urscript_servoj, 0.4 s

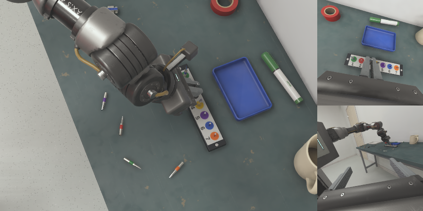R joints 48 36 -32 102 -64 37 -129, 481 -91 148, -20 98 -7, 98 20 2, 110. L joints 103 62 -111 88 -68 -30 -22, 604 604 49, 44 44 -78, 71 -70 0, 6. Torso joints 597. Camera 655 186 1012, -10 34 -93, 93 37 3
servoj([0.8316, 0.6292, -0.5569, 1.7729, -1.1123, 0.6409, -2.2518]) # right
rq_move(0) # right
servoj([1.8063, 1.0777, -1.9377, 1.5371, -1.1816, -0.5171, -0.3836]) # left
rq_move(242) # left
set_torso([0.597])

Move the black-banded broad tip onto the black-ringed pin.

servoj([1.7922, 1.0773, -1.9394, 1.5374, -1.1679, -0.5234, -0.3827]) # left
rq_move(255) # left
